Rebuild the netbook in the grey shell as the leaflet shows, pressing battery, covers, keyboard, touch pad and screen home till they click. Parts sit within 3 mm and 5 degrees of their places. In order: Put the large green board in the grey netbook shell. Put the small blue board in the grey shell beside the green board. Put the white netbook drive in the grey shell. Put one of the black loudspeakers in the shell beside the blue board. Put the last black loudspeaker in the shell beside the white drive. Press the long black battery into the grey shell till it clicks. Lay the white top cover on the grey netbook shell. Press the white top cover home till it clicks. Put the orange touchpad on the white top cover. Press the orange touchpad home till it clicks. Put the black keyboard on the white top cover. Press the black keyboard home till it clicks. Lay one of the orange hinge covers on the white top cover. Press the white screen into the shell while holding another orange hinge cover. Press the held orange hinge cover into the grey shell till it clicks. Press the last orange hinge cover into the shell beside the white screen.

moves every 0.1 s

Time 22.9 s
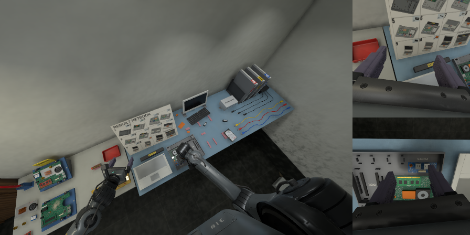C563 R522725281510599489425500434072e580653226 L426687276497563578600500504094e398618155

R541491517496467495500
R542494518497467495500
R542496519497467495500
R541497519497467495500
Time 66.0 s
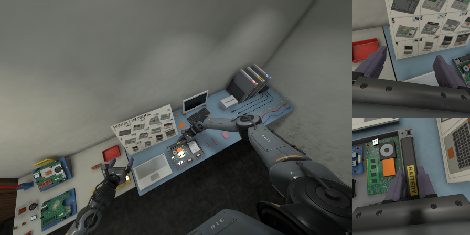C563 R511735315441575470454500589031e586622301 L425687276497563578600500504094e398618155

R500500500
hold
hold
hold
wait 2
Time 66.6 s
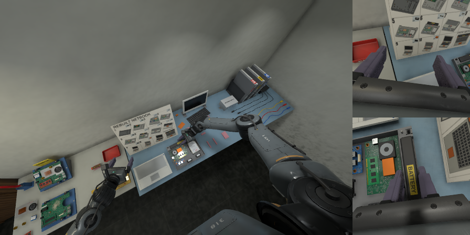C563 R511735315441575470454499589031e586621301 L425687276497563578600500504094e398618155

R500497500 L511509495498509500460
R500494500 L522518490496519500460
R500489500 L531526487495527501460
R502485500500501500500 L538531483494533502500
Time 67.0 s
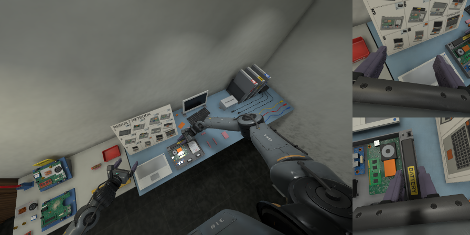C563 R511732315441575470454499589031e588620302 L434694273516567573598501479091e397617157

R509481501500509500500 L541534480494536502460
R517479500499517500500 L540535479494536503460
R526480499499525500500 L541536478494536504461
R530482501500531501500 L538536479495535504500
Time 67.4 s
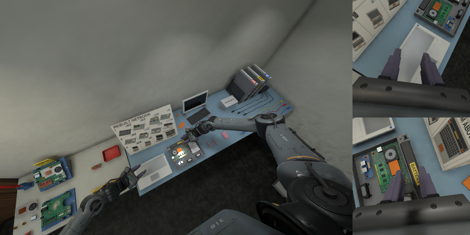C563 R518723315436575485477500597031e607615298 L452710264547574549572501430034e398621167

R533484501500533501500 L529534483496528504500
R533486501500533501500 L520531488497520503500
R533487500500533502500 L510524493498511502500
R533488500500533502500 L503517498
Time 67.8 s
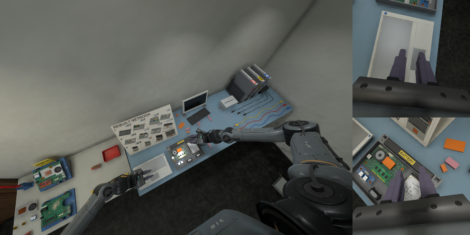C563 R533716316436575518527500596031e627609287 L462723258556578529546500411024e402628179

R533488500500531501500 L500511500
R531489500500528500500 L500506501
R525492500500523500500 L499503501
R516495499501516500500 L499502500
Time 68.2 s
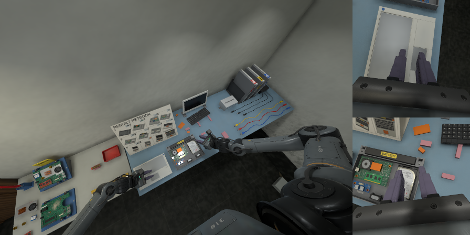C563 R547712316449574543565501576031e635605281 L462726258556578529546500411024e403629180

R507497500501508500500 L499501500
hold
R500500501
hold
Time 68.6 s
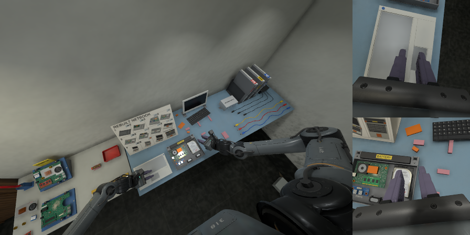C563 R549711316452574547570500571031e636605280 L462727258556578529546500411024e403629180

hold
hold
L505510502
L509519504
L511519504
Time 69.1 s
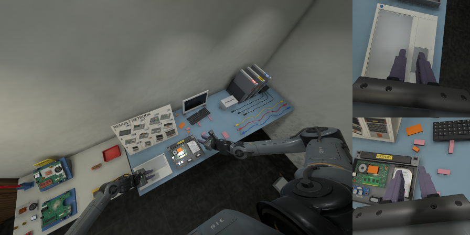C563 R549711316452574547570500571031e636605280 L464731259556578529546500411024e406631182

L506515503
L502512501
L501510500
L500506500500501500500
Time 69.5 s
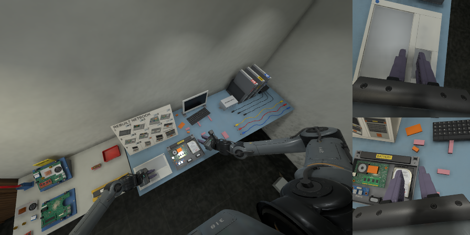C563 R549711316452574547570500571031e636605280 L466737260556578529546500411024e409634185

hold
hold
L500501500500500500477
hold
hold
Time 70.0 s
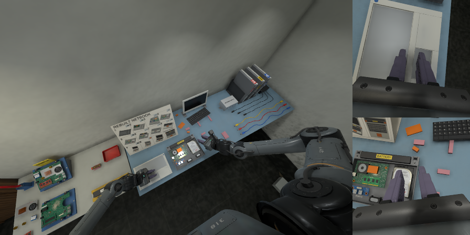C563 R549711316452574547570500571031e636605280 L466737260556578528545500411023e409634185

hold
hold
hold
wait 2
L501498500
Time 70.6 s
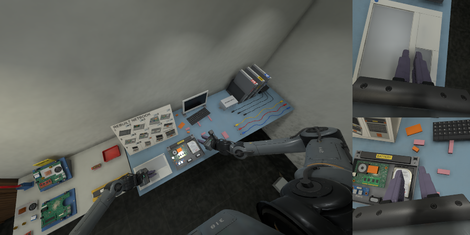C563 R549711316452574547570500571031e636605280 L466737260556578528545500411012e409634185

L501495500
L500490501
L501485502
L512478506
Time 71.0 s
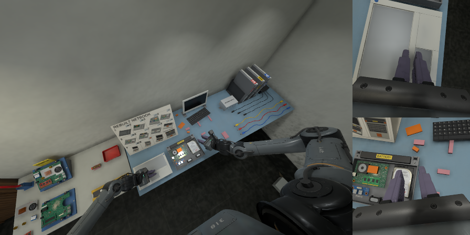C563 R549711316452574547570500571031e636605280 L467732260556578528545500411012e407633184

L525475512
L541480521
L553488527501499500500
L559493529
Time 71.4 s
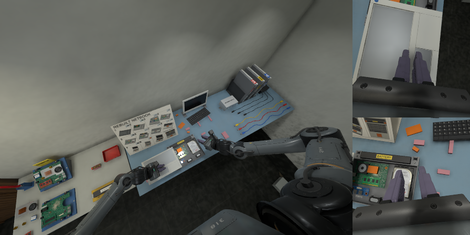C563 R549711316452574547570500571031e636605280 L486724270556578529546500411012e412636190

L559496528
L557496529
L557495529
L557497528
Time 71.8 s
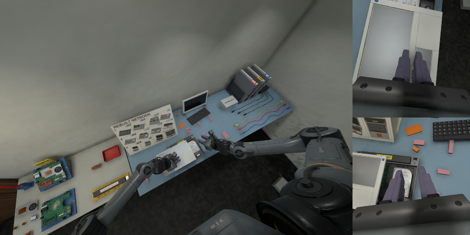C563 R549711316452574547570500571031e636605280 L512722283556578529546500411012e427642205

L555500527e539502537
L543507521500499500500e535499531
L528514514e528497523
L513518506e517496516
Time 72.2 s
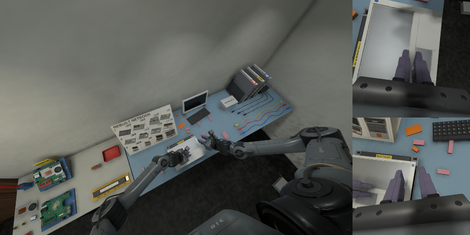C563 R549711316452574547570500571031e636605280 L529727291556578529547500412012e443642218

L502515502
L498510500
L500506499
L500504499
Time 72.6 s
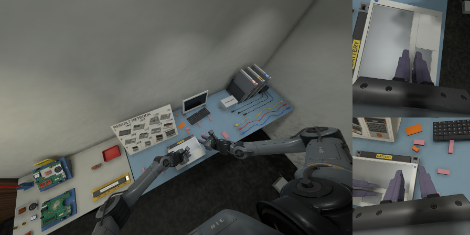C563 R549711316452574547570500571031e636605280 L529731292556578530547500412012e446641221

L500502500e499498504
hold
hold
hold
L499502500500501500500
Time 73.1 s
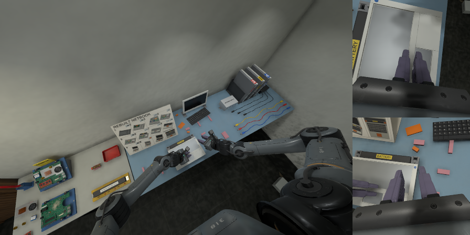C563 R549711316452574547570500571031e636605280 L529731291556578530547500412012e446641222

L498503501
L499504501
L500504500
L500505499
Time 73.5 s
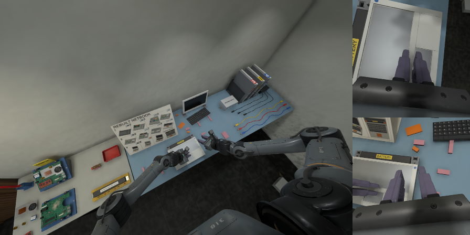C563 R549711316452574547570500571031e636605280 L529733292556578529546500411012e447641222

L500504500
hold
L500501500
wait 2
L500501500500500500510
L500501500500500500504
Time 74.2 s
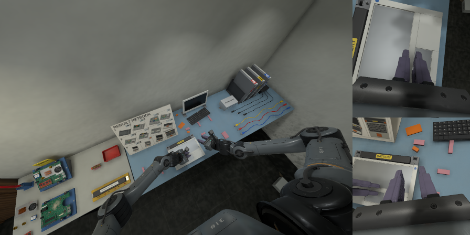C563 R549711316452574547570500571031e636605280 L529734292556578529546500411012e448641222

hold
hold
hold
hold
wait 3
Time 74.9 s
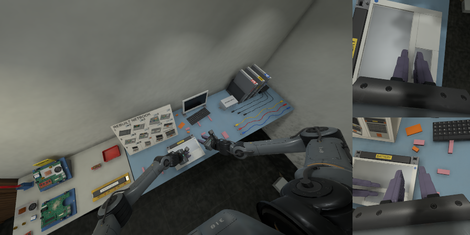C563 R549711316452574547570500571031e636605280 L529734292556578529546500411016e448641222

L500498500
L500496500
L500494501
L499495501500500500484
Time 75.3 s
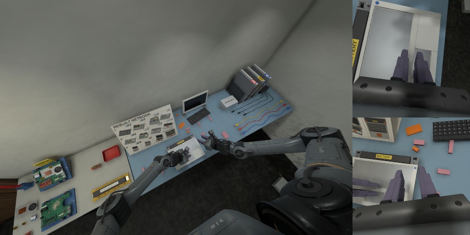C563 R549711316452574547570500571031e636605280 L529732292556578529546500411016e447641222

L497497506
L495500511
L495502512
L496503509
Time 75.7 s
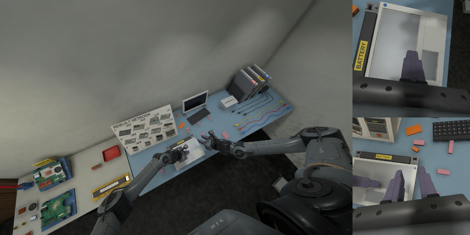C563 R549711316452574547570500571031e636605280 L527733296556578529546500411000e448639225

L497505504
L499506501
L501506500
L501505500
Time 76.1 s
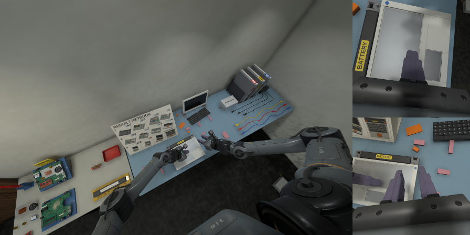C563 R548711316452574547570500571031e636605280 L526734297556577529546500411000e449639226

L500507499
L500509499
L500511499
L500512499
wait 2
L500513499
L500514499
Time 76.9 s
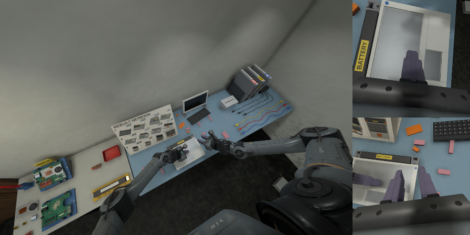C563 R548711316452574547570500571031e636605280 L526734297557577529546500411000e450639226

L500514500
L500515500
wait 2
R493502511500499500540 L500507500
R483505523500498500540 L500499500
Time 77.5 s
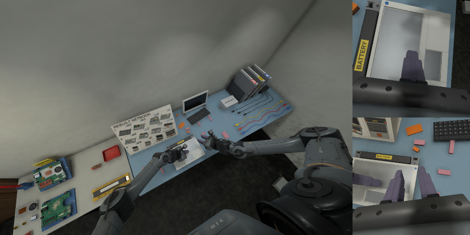C563 R547712317452574547570500572031e635606281 L526734297557577529546500411000e449639226

R473506534500498501540 L500492500500500501500
R468509540500497501540 L499484499500500500530
R465510545500496500532e468518519 L492475496500497500500
R464510545500496500500e464517520 L481469492500494500500
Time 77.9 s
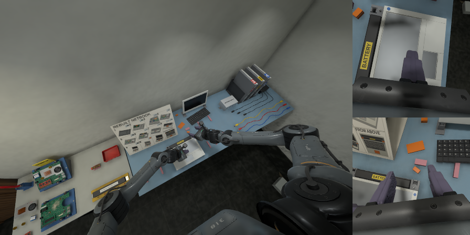C563 R534715335449573545566501575070e624614287 L525727296555578530548500412000e443639224

R464512544501496500500 L464474484500489500500
R467515540500497500500 L450483478501484499500
R474517530500498500500 L444491474501482499500
R483519520500498500500 L442494475500482499500
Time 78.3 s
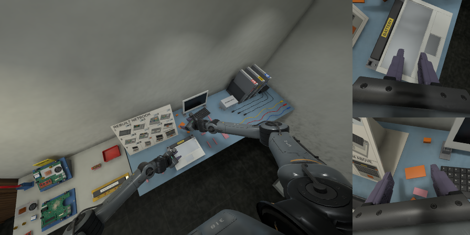C563 R519722352446573542563501578074e607622293 L505719287548577542565500424030e422638206

R493518510 L443495475500482499500
R498515503 L442496475501481499500
R501511499 L441496474501481499500
R501507500 L441496474501481500500
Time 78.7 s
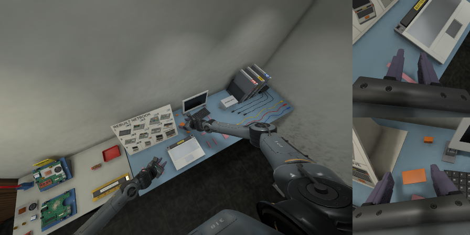C563 R517728355446573542562501579074e600626293 L479716276535576554584500446030e407633185

R500504501 L442496475501481500500
L442496475501481499500
L441496474501482500500
L441496474501482500500
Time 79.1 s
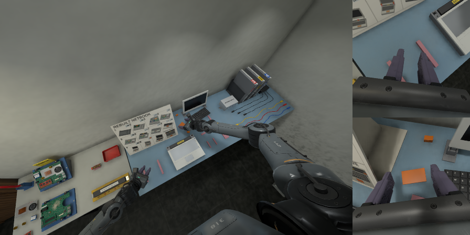C563 R517729355446573542562501579074e599626293 L453714264518576563596500472030e399623168

R500501500 L441495474501481500500
L442496474501481500500
L444496475501482500500
L447496476501483500500
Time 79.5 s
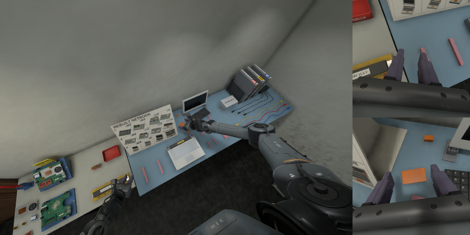C563 R517730355446573542562500579074e599626293 L427712252500575566600500501030e394612156

L458497481501487501500
L471498487500491501500
L486499493500495500500
hold
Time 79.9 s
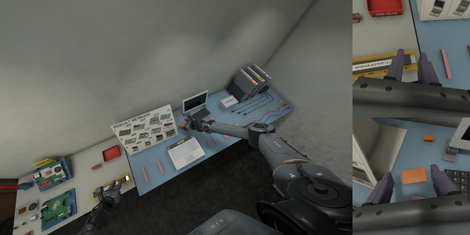C563 R517730355446573542562500579074e599626293 L413711246490574566599500515030e392606152

hold
hold
hold
R496509503
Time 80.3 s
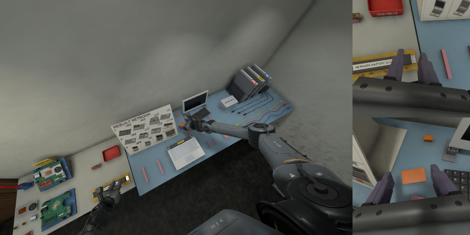C563 R517730355446573542562500579074e599626293 L413711246490574566599500516030e392606152

R492518507500501500500
R490519506 L499500500
R494516504 L499500500
R499513502
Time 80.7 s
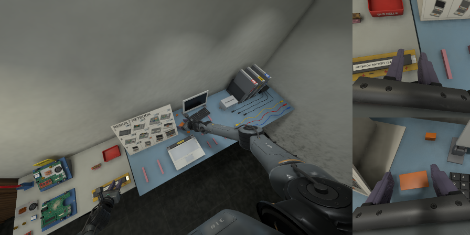C563 R514737357446573542562501578074e589631292 L413711246490574566599500516030e392606152

R500510500
hold
R500501500
R500500501501500500460
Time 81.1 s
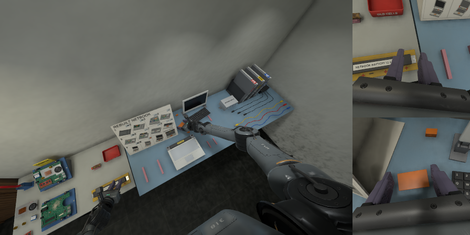C563 R514740357446573542562500578074e586632291 L413711246490574566599500516030e392606152

R500500500501500500460
R500501499500500500460
hold
R500500500500500500460
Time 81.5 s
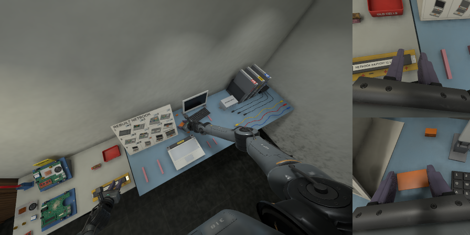C563 R514740357446573543562500578061e586632291 L413711246490574566599500515030e392606152

R499499500500500500490
R500500500500500500490
R500500500500500500490
R500500500
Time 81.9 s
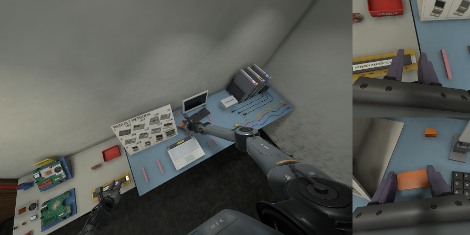C563 R514740357446573543562500578060e586632291 L413711246490574566599500516030e392606152

hold
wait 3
R500498500
R500494500
R500490500
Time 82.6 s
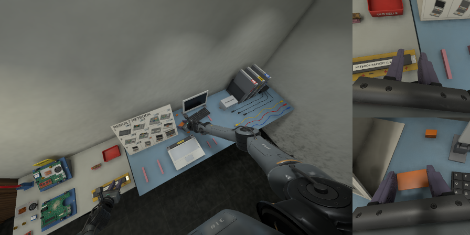C563 R514739357446573543562500578060e587632291 L413711246490574566599500515030e392606152

R501486499
R502480491500502500500
R505476479500504500500
R508480463500506500500
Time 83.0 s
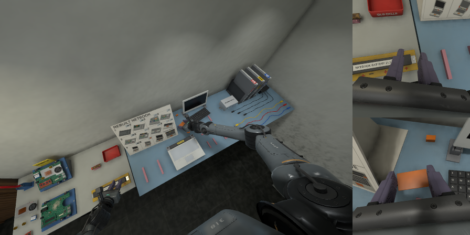C563 R515730353448573545565500576060e598628292 L413711246490574566599500515030e392606152

R510487451500508500500
R509492446500509501500
R510494445500509501500
R511495445500509500500
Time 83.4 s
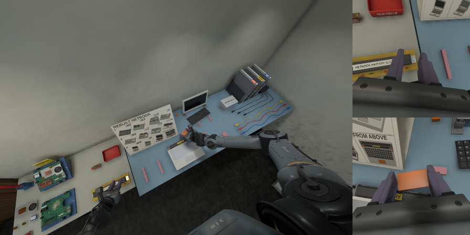C563 R520725330454573551574500567060e612627284 L413711246490574566599500515030e392606152

R511496444500510500500
R510496444501510501500
R510496444501509501500
R511498446500509500500
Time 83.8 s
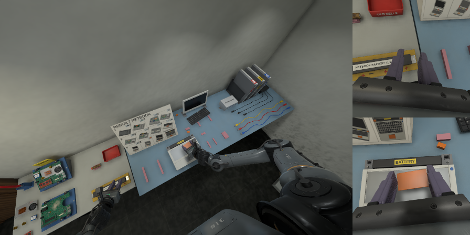C563 R525723305461572557583501556060e616631275 L413711246490574566599500515030e392606152

R510502450500509500500
R507509462501507500500
R504515475501504500500
R501516489500502500500
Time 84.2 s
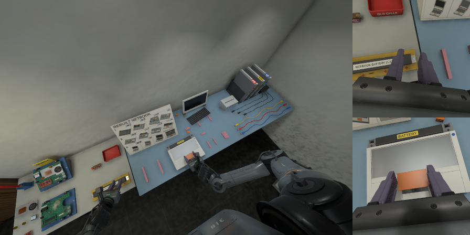C563 R528726288468572561588500547060e614638265 L413711246490574566599500516030e392606152

R500514498
R500510501
R500506500
R500503500
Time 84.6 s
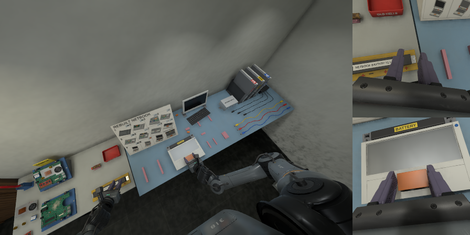C563 R528731287468572561589501546060e612640263 L413711246490574566599500516030e392606152

R500502500
hold
hold
hold
R501501500500500499500
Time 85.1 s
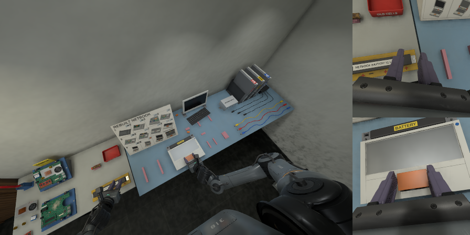C563 R528732287468572561589501546060e612640263 L413711246490574566599500516030e392606152

R502503500
R501504499
R501504499
R500503500
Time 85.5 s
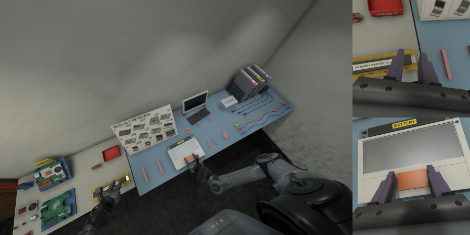C563 R529733287468573561589500546060e611640262 L413711246490574566599500516030e392606152

hold
hold
R500500500500500500510
R500500500500500500505
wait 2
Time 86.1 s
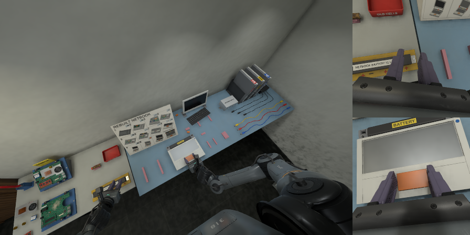C563 R529733287469573561589500546064e611640262 L413711246490574566599500516030e392606152

hold
hold
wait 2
R500497500
R500495500
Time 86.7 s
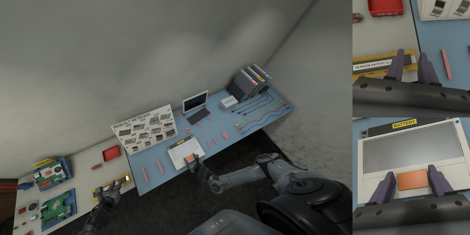C563 R529733287468573561589500546065e611640263 L413711246490574566599500515030e392606152

R500494500
R500495501
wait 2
R500500500500500500460
R500500500500500500460
R500500500500500500460
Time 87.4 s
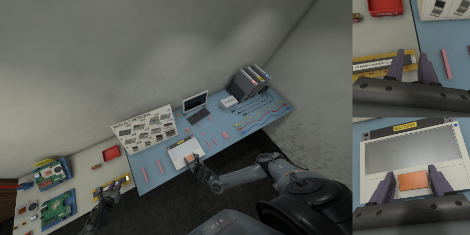C563 R529731287468573561589500546065e612639263 L413711246490574566599500515030e392606152

hold
hold
R500500499500500500468
hold
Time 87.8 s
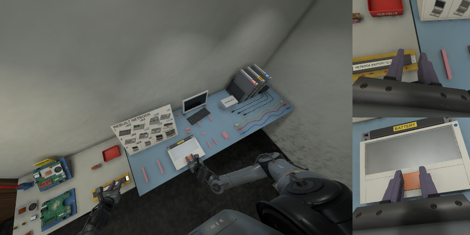C563 R529731287469573561589500546026e612639263 L413711246490574566599500515030e392606152

R500500500
hold
R500503501
R500507500e496501502
